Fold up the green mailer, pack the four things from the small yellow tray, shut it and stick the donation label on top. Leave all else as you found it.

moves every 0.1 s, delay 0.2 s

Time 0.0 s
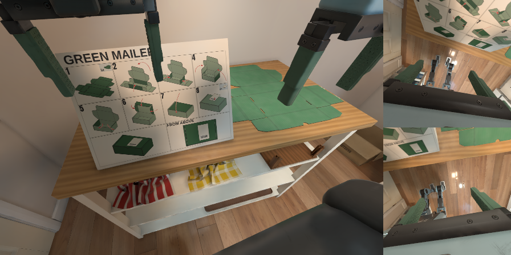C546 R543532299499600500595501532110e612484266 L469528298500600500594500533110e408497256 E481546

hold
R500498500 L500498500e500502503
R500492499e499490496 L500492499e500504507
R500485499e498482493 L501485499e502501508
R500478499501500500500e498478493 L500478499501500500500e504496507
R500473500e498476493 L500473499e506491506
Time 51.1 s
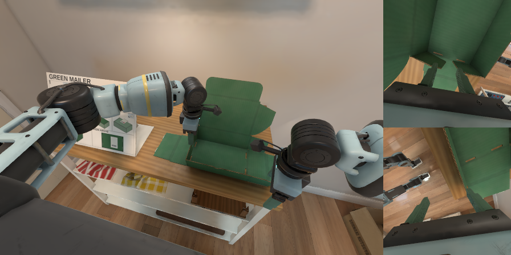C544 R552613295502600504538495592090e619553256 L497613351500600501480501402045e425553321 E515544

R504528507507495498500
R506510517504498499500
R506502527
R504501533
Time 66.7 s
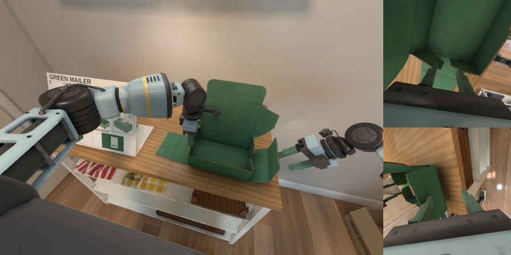C544 R574617326440578518574563478068e626568241 L497615351500600501481501402045e425554321 E515544

R486519505503500511500
R493516503502500509495
R491509504
R485504505500500501492e497501507
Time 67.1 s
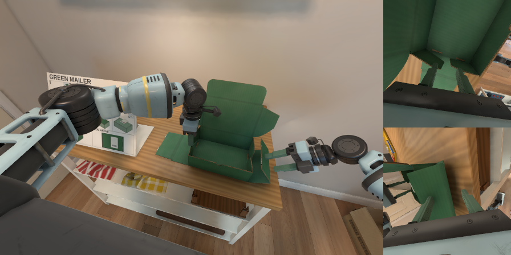C544 R568623328427565522562576482065e623576241 L497615351500600501481501402045e425554321 E515544

R486495505499500497500
R490488504498500494493
R489485505497500492500
R488486505497500490500
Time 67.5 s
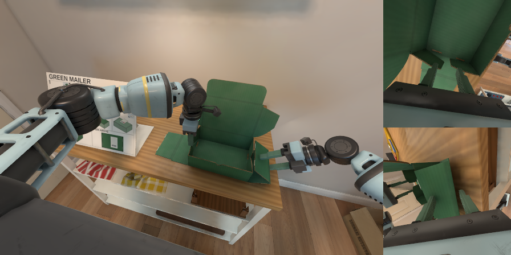C544 R562621329429567522564574481050e622574244 L497615351500600501481501402045e425553320 E515544

R485487506497499489500
R483489506496499489500
R482493506496500488500
R482497507496500487500
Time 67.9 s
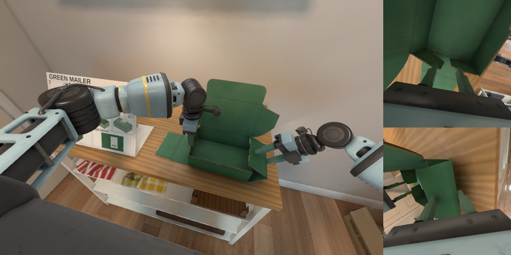C544 R556615331441578518575562478050e620568251 L497615351500600501481501402045e425553320 E515544

R483501506495500486500
R486503505495500486500
R492503504497500491500
hold
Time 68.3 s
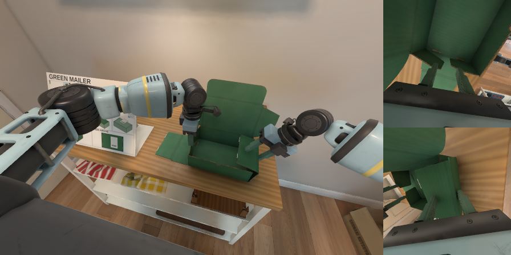C544 R550614333458590513586544474050e614562261 L497615351500600501481501402045e425553320 E515544

hold
R499505503500500492497
R498510505501500485500e488488515
R498514507502501482500
